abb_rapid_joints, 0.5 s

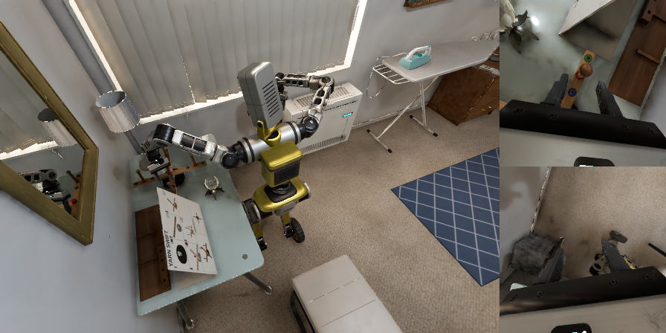R joints 115 54 -114 97 -76 84 -88, 459 -283 951, 0 0 -100, -79 -62 0, 64. L joints -26 132 -28 89 -41 75 -14, 240 546 908, -49 -7 -87, -15 99 1, 50. Torso joints 356. Base. Camera -714 399 1947, 61 -22 -76, -42 -90 -7
T_ROB_R: MoveAbsJ [114.9,53.9,-114.3,97.4,-76.2,84.4,-88.4], vmax, fine, tool0;
T_ROB_R: g_MoveTo 63.7;
T_ROB_L: MoveAbsJ [-26.1,132.0,-28.1,88.6,-41.5,75.0,-13.7], vmax, fine, tool0;
T_ROB_L: g_MoveTo 50.0;
Set_torso [356.2];
Set_base [0.0,0.0,0.0];

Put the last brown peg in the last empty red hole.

T_ROB_R: MoveAbsJ [114.8,53.9,-114.4,97.4,-76.2,84.3,-88.3], vmax, fine, tool0;
T_ROB_L: MoveAbsJ [-20.7,134.0,-21.9,79.7,-42.1,91.7,-15.0], vmax, fine, tool0;
Set_torso [357.1];
